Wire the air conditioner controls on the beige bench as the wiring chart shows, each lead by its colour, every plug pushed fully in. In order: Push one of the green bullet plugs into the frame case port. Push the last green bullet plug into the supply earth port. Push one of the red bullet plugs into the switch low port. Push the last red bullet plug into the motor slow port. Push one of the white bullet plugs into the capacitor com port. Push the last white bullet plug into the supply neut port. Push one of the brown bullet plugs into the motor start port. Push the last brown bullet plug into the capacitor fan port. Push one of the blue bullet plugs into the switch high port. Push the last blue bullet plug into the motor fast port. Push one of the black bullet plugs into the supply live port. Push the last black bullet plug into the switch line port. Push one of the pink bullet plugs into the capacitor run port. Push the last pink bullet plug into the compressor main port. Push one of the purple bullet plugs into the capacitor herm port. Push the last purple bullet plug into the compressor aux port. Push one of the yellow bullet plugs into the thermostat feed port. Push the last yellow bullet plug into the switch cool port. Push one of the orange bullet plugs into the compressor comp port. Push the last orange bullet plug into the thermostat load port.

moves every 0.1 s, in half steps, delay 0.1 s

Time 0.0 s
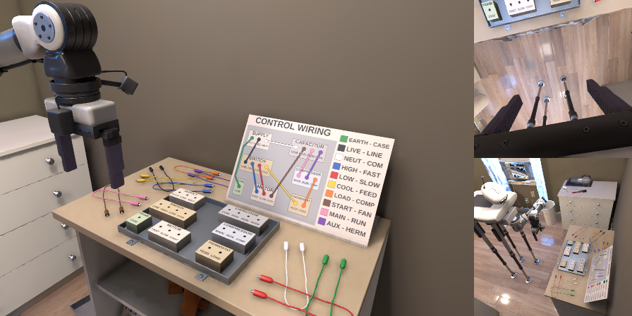C523 R439561371500600500586500449110e357529399

hold
R500494500
R500480500e500482500
R500464500e500464500
R500452500e500452500
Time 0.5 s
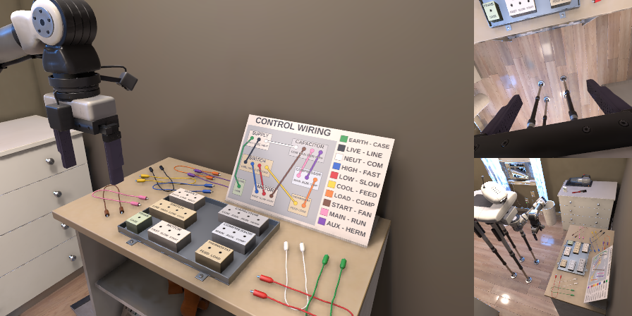C523 R439557371500600500586500449110e357525399

R500450500e500452500
R500452500e500454500
R500464500e499460502
R500482500e499476502
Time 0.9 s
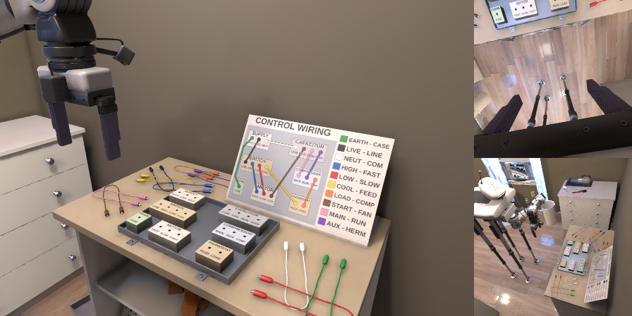C523 R439548371500600500586500449110e357517399

hold
R500500500
hold
hold
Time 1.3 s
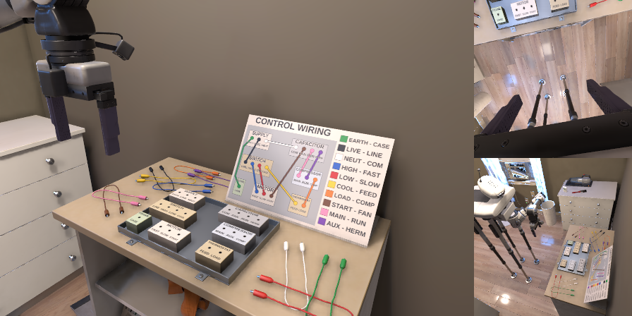C523 R439547371500600500586500449110e357514399

hold
B504496500
B511489499
B521480497
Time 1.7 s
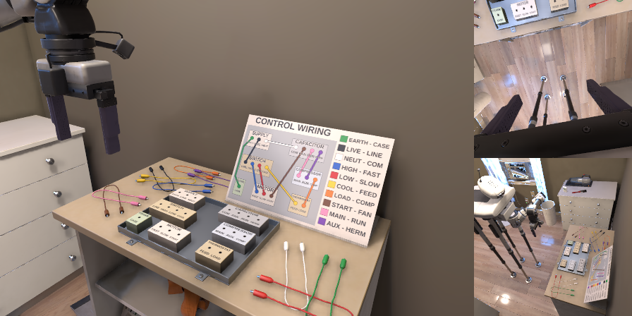C523 R440546371501600500586500449110e358514399

B530472496
B536466495
B539463495
B540462495
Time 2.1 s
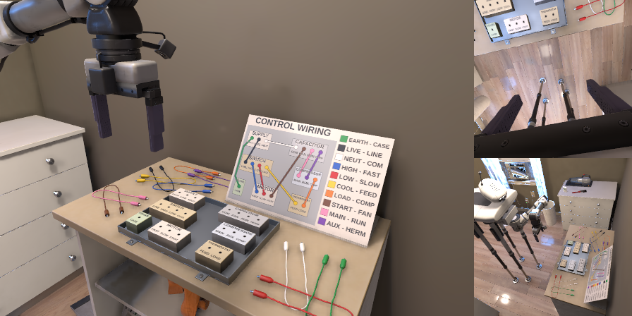C523 R461547376500600500585500448110e380514405

B538464495
B533468496
B526475497
B518484498
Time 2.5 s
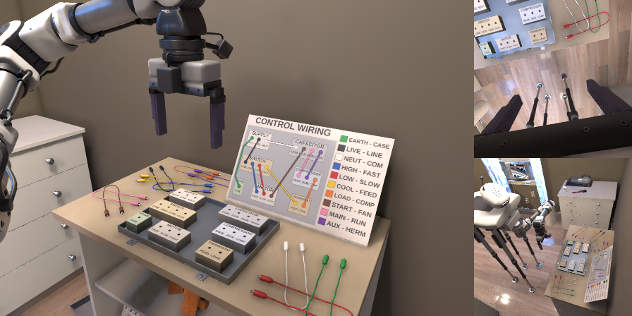C523 R482547380500600500585500447110e401514410

B508493499
hold
hold
hold
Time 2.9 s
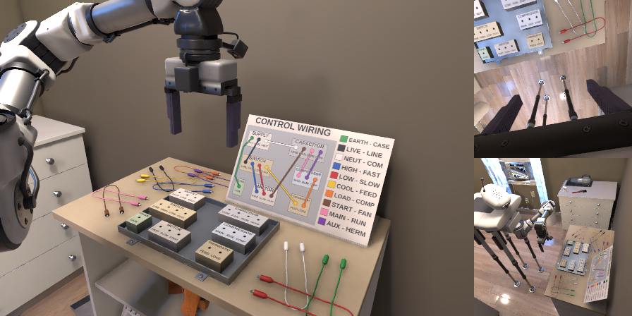C523 R484546380500600500585500447110e403514411

hold
hold
hold
hold
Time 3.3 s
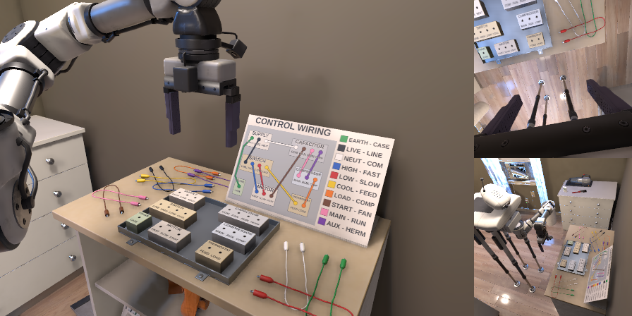C523 R484546380500600500585500447110e403514411

hold
R503502497498498499500
R505504491494496498500
R509506484489494496500e497504501
R513506479485492493500e496504501
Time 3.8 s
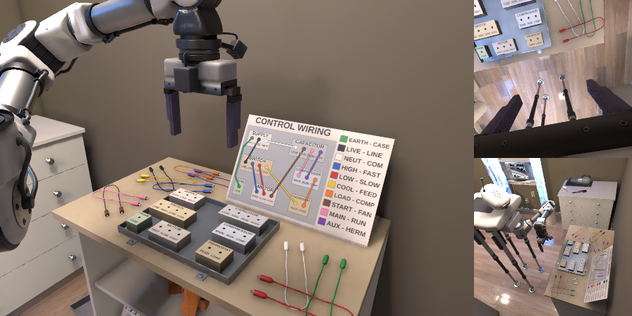C523 R485547379501600497586497449110e403515411

R518506472482488492500e495506503
R522508465475484492500e495508503
R526506460469480492500e492512504
R530502455463476490500e492516504
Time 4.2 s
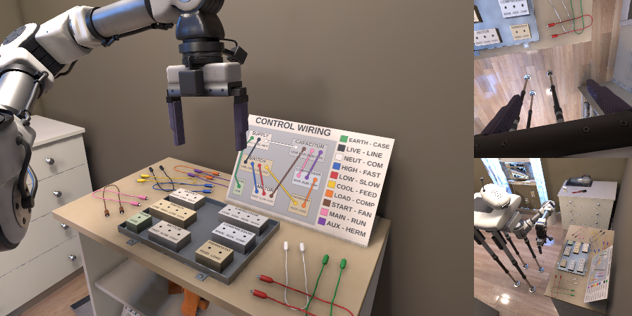C523 R489549372508598483590486458110e402516411

R536496449459470489500e490518505
R541490446453466491500e490518505
R545482447448464491500e492520506
R548472451443460494500e489524507
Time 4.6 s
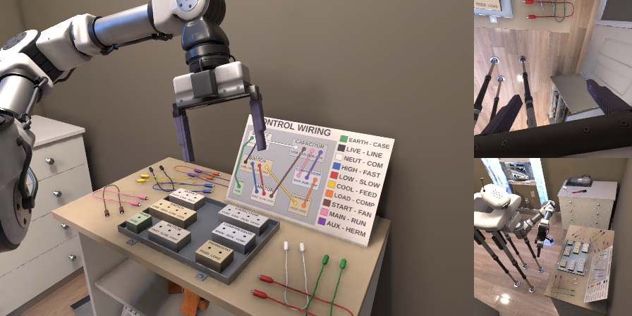C523 R497547362521588457595471486110e401520412

R553462454438456496500e487524506
R559452463433452499500e485524506
R563444476425448503500e485528506
R566436492420444507500e484530505
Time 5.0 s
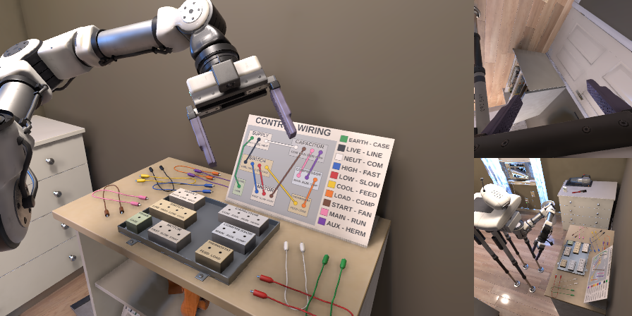C523 R508539353540562432591473530110e398524413

R570432513417442510500e484530505
R572432537411442513500e484532505
R570436561406440515500e484536505
R568448588403438519500e482534503
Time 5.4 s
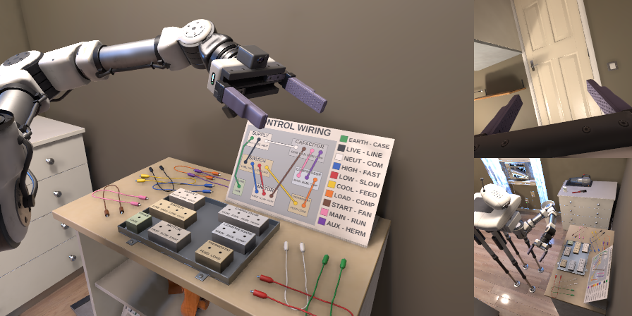C523 R523525357566522429571513570110e396530414

R565464610398438521500e482532503
R557484633396438522500e482534503
R545506650393438524500
R534534657391438525500
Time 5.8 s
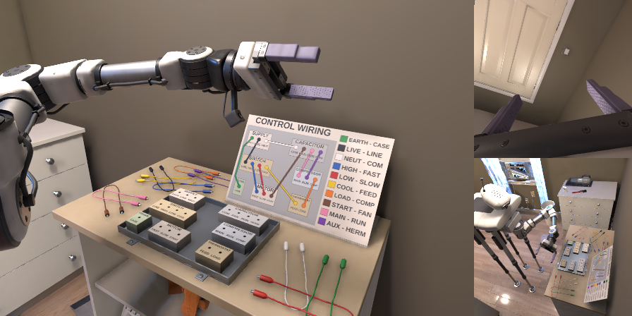C523 R535518381591493460533573560110e392536415

R525558647386440527500
R522570611386450527500
R526568555396466527500e524512510
R531560502409482527500e538504513
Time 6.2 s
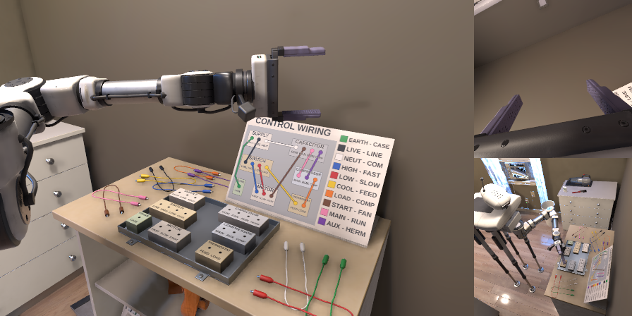C523 R540528406600495499505600502110e392540415

R532552468417492527500e542496512
R528550453421496529500e545492511
R523558449424494532500e546490509
R520570454422488539500e550488508
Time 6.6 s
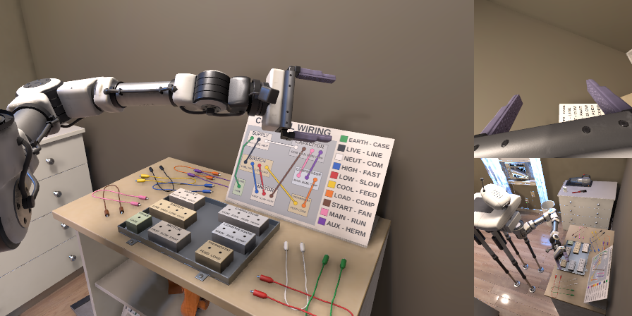C523 R547541401598520503486576437110e403540418

R511588468416476550500
R500604487415460558500
R485612508422448563500
R473606525436442561500e547496503
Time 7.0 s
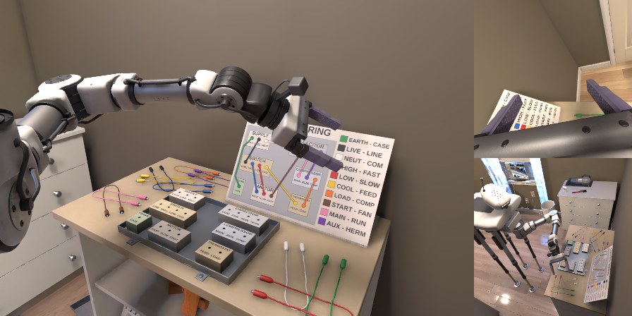C523 R549557396587550499483528405110e411539419

R462594532448440556500e544502502
R457580528457440553500e540498501
R453568522465442549500e536494499
R450556517472446547500e536500499
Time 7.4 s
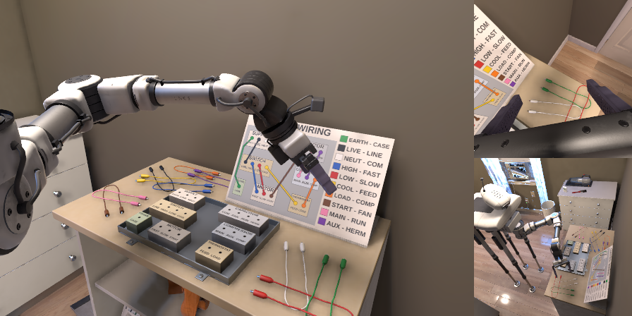C523 R541580402554584503528485405110e422538420

R449546513477450543500e534500499
R453538508482454541500e532498498
R456528506486458535500e526498498
R461520504489464532500e524498497
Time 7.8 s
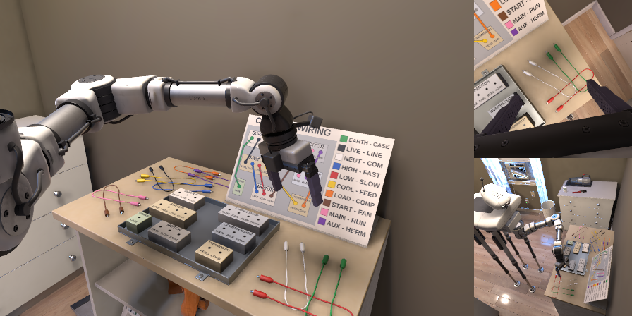C523 R531589404525597503564485425110e428539419

R463514503493470527500e520498498
R470510501494474523500e520500498
R475508500496478520500e513498498
R482506498497484514500e513500498
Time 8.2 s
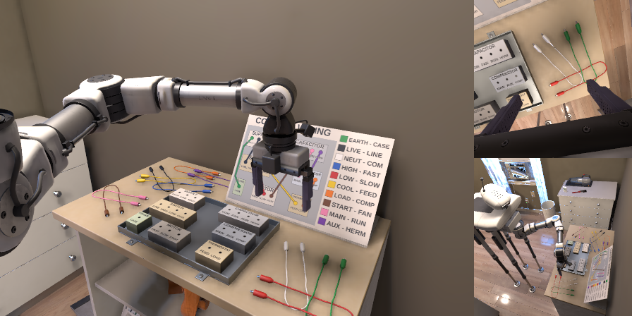C523 R524592404506600500581495441110e431538419

R488502498499490510500
R494500500
R497500501501498503500
hold
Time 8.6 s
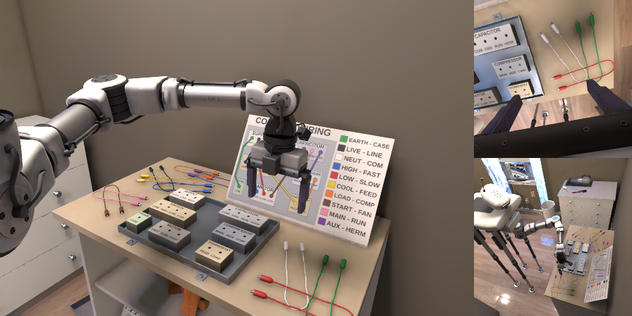C523 R522592404500600500584500446110e432538419

hold
R516518482495520503480
R534538461490540505500
R554560440489560509500
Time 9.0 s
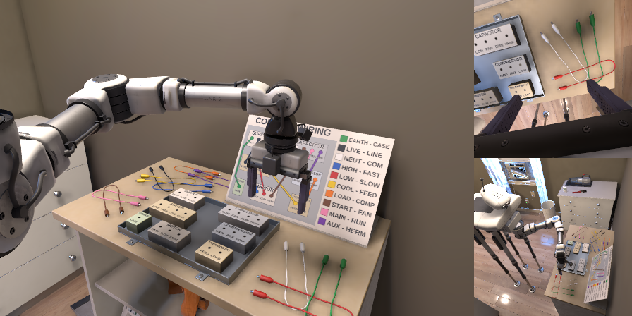C523 R523593403499600499582500443110e434539419

R564572428489576513500e602542477
R568580421490584518500e622542462
R568582423492582518500e624538450
R560586433494574517500
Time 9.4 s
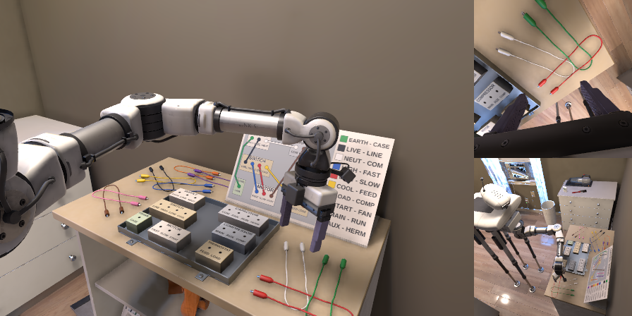C523 R537610387485599494536500407090e461550411

R549586447497562514500
R533574465499542510500
R519556481501522504500
R508530494500508500500e516506489
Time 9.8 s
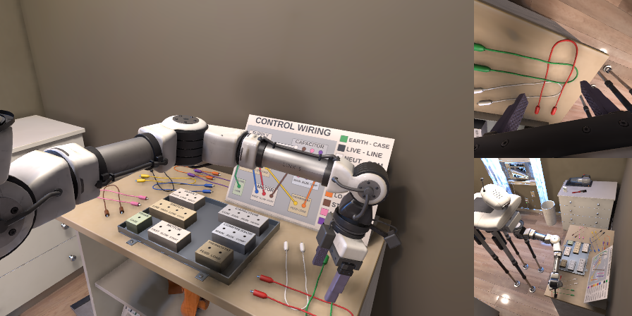C523 R545625377475597500500500400090e474557403

R503510499e505494497
Re497498501
R500498500500500500500
hold
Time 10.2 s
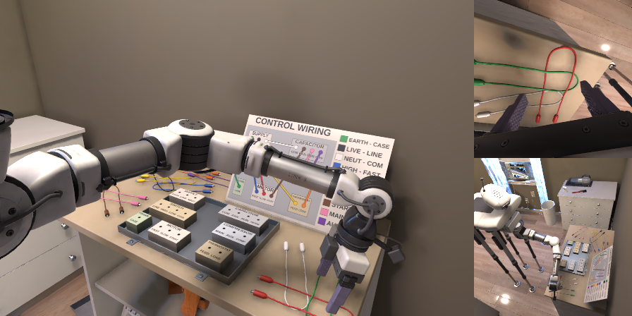C523 R546629377475597500496500400090e476558402

hold
R501470504501510503460
R502440513502524507460
R503436528504548514460
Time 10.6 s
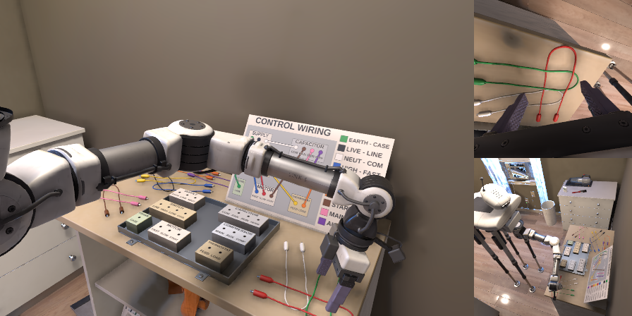C523 R547625377473596502491500400090e477555402

R504454546506568521500
R508474553511580525500e530454472
R509488556515584524460e528444471
R511494556518584521472e517454480
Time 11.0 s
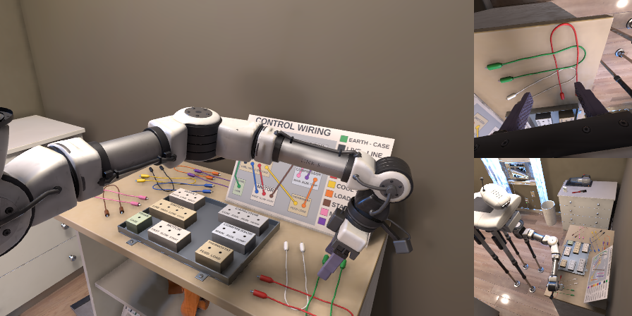C523 R547617385466592519451500413064e481549398

R515496556520584517500e505464491
R517500556522584516500e494466500
R520498555523584512500
R520500553525584508500
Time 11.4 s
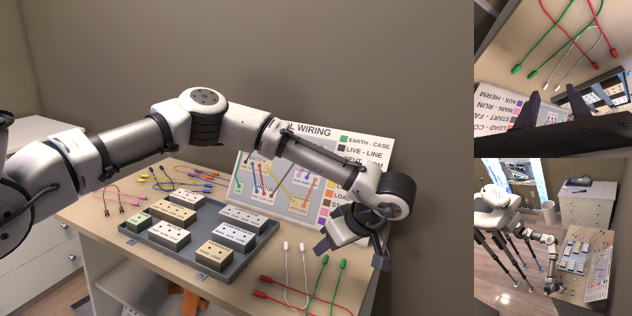C523 R551617398479582554407501464036e482539396

R521502551527582502500
R523514545526578498500
R523528539522572497500
R518540529516556497500
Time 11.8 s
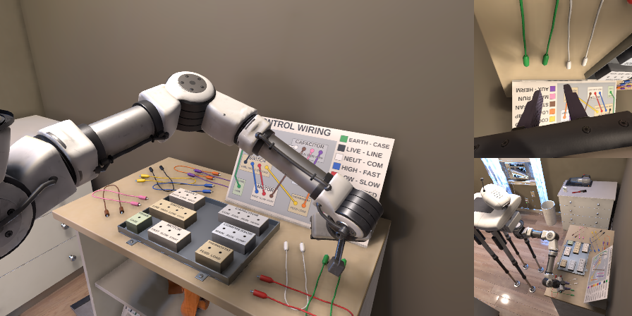C523 R555618407511571570401501515036e475535401

R511544518509538497500
R506530508505520497500
R501512503
hold
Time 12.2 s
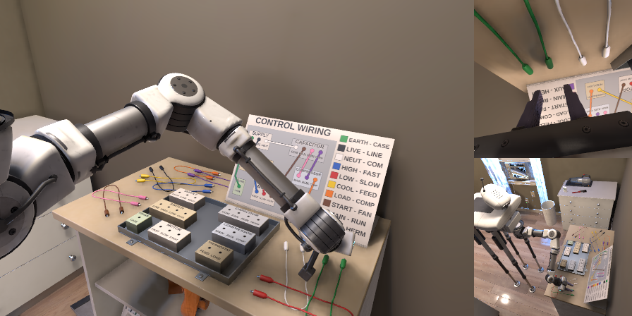C523 R558625412534564569410500544036e471537405

hold
hold
R499518502498500499500
R497534501
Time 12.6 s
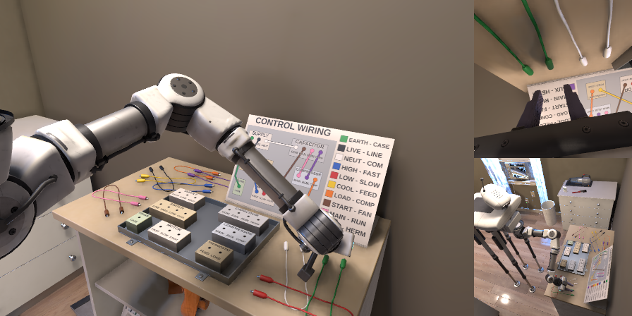C523 R558625412534564569410501544036e470537405

R497546501498500499500
R498548499499502497500
R498544499
R498534499
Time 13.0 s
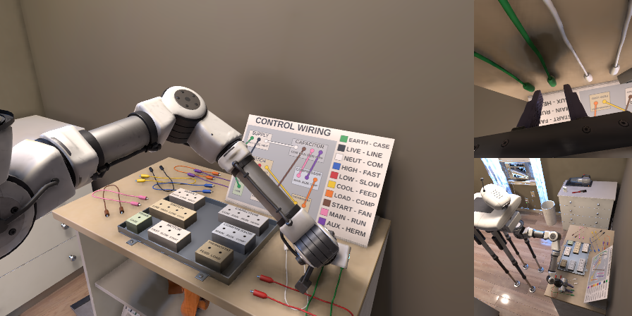C523 R557636412535565568411502545036e471545405

R500518500
R500508500
hold
R500504500499500502464
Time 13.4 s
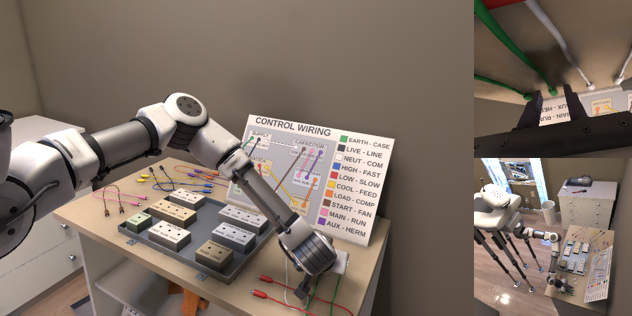C523 R557638412535564568411502545036e471547405

hold
hold
hold
hold
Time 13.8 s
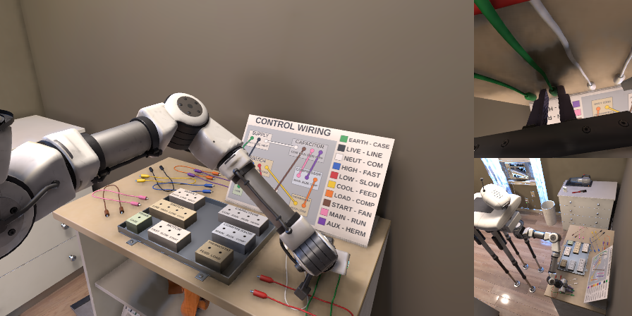C523 R557638411535565568411502545012e472546405

hold
hold
hold
R497486501498498499500e501482498
R497470501497494501500e496474501
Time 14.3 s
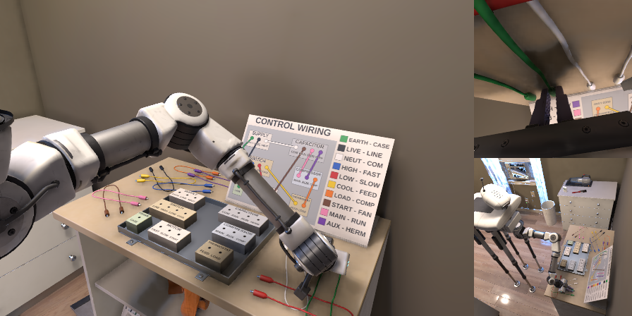C523 R557638412535565568411502545011e472546405

R497458501492484504500e504474495
R495454503485470506500
R493444502481462506500
R492436499479456506500
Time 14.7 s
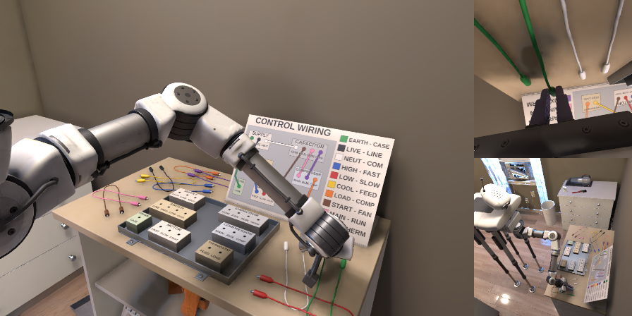C523 R556628412520572566404502527011e472540404

R490428499472444503500
R491426495466432501500e515488488
R494428494461426498500e515492488
R499432491460424493500e512496489
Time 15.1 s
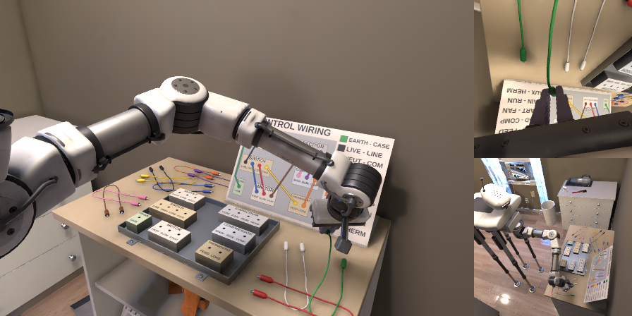C523 R554612411492586550402502482011e474537402

R500436494462422487500e504498495
R503434491466422482500
R505434491468424477500
R509434492471424472500
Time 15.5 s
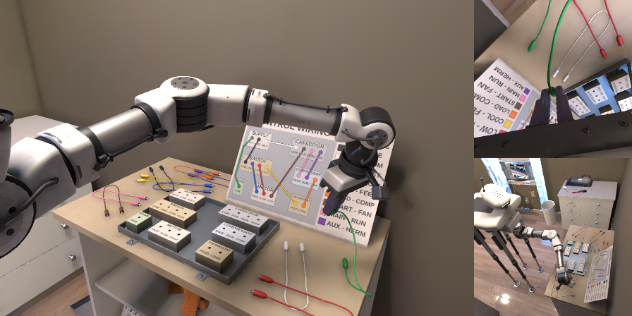C523 R555600410483596522423501437011e475537402

R509434497477424469500e461484521
R513432498480424466500e456476523
R515428499485424461500e444474528
R516428501490422461500e436474527
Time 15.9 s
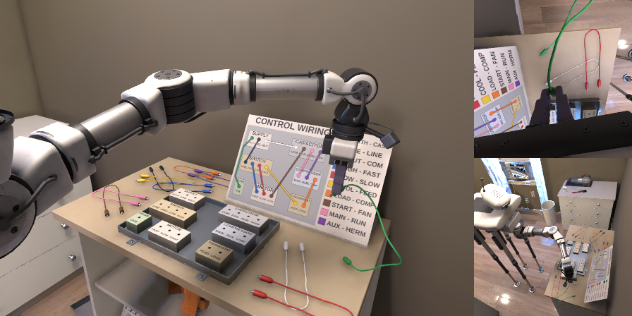C523 R557584409505600499475500403011e465533407

R516428503497424459500e437468524
R515428507501424460500e440462516
R514424509507424460500e448452506
R513422513511424461500e462458500
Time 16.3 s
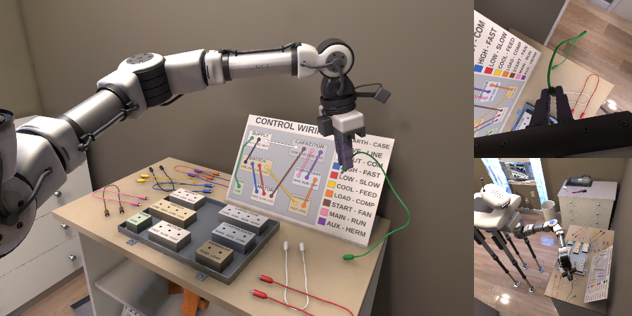C523 R560568410531595509530500405011e453525411

R513414513516428465500e486478497
R512406515518434470500e507486492
R510402516518444477500e524484485
R508398515516452482500e534484480
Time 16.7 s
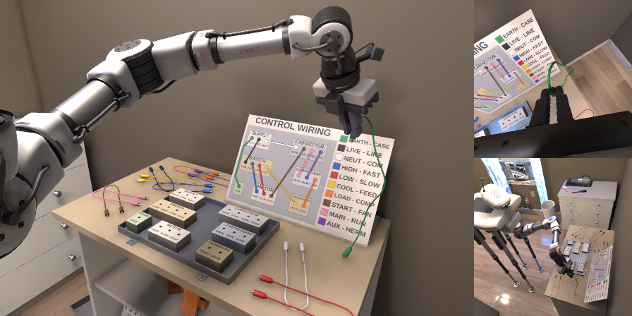C523 R562552413540585534567498425011e451521410

R506394513515462488500e540478473
R507392511513472492500e537462466
R508398509508482494500e533462465
R506410506505490497500e533478471
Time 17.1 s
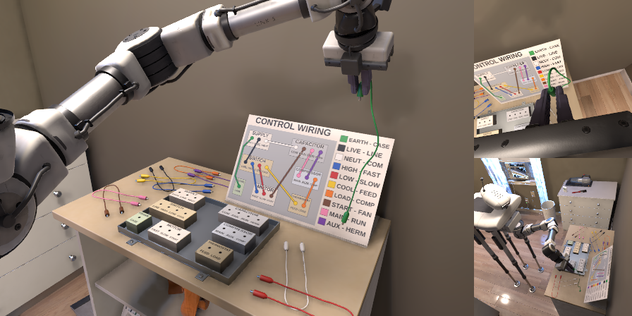C523 R564527416536578552584498445011e460514403

R506428506503496499500
R507444504
R503458503
R502468501
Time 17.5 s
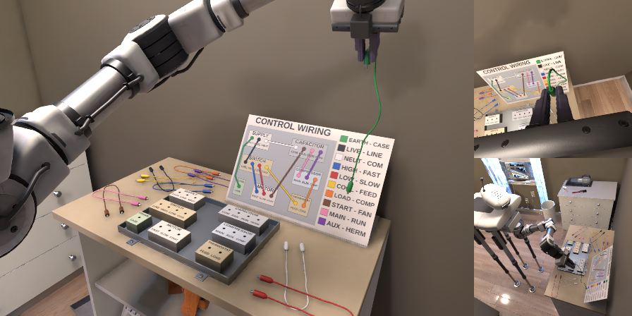C523 R565514417535577553584498446011e465510398

R501484503
hold
hold
hold
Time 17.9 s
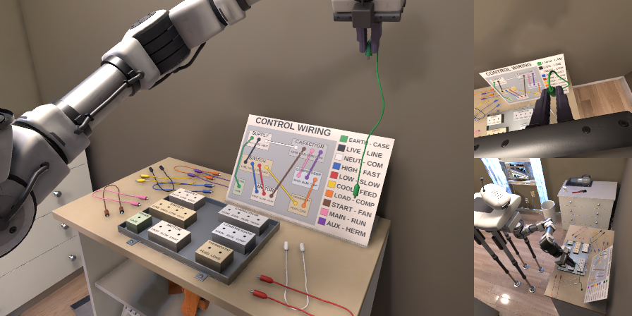C523 R565512417535577553584498447011e465509397

hold
hold
hold
hold
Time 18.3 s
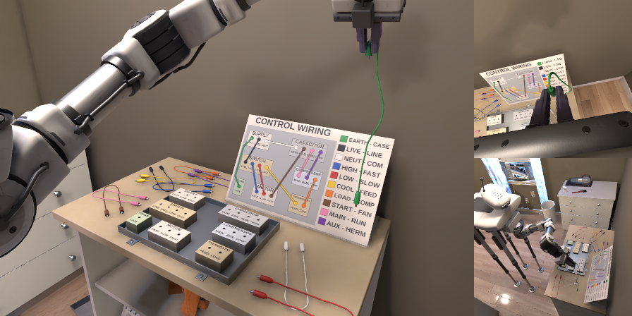C523 R565512417535577553584498446011e465509397

hold
hold
hold
hold
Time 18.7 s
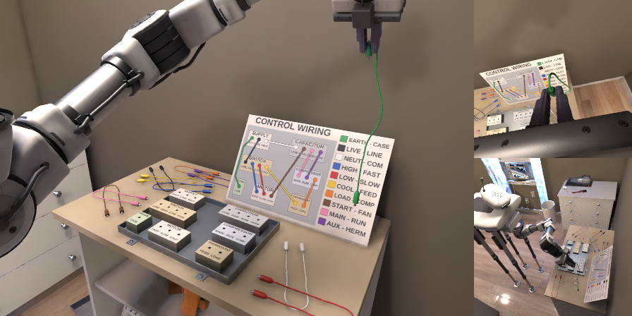C523 R565512417535577553584498446011e465509397

hold
hold
hold
hold
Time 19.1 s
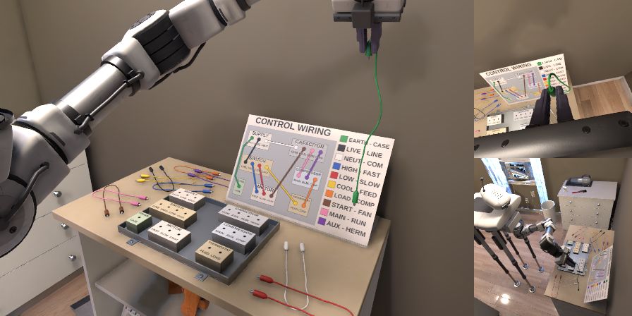C523 R565512417535577553584498446011e465509397

hold
hold
hold
hold
